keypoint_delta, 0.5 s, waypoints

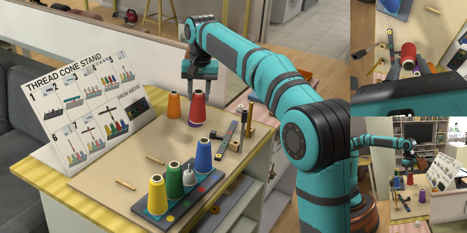R 78 618 1103, 0 100 0, -100 0 9, 41. Camera 820, 0 53 85, 100 0 0

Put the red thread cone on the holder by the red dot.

R474449333493500500509500499
